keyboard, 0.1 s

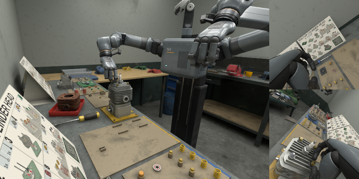R -116 200 767, -1 100 1, 37 1 -93, 6, tips 17 31 108, 25 63 109, 6 45 70, -13 41 63. L 203 61 441, 0 100 0, 77 0 64, 6, tips 17 -30 108, 25 -62 109, 6 -44 75, -13 -40 66. Base. Camera 379, 1 29 96, 100 -4 0

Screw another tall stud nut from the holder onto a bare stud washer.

R> d1 r1 q3 middle 0 -1 2 L> x1
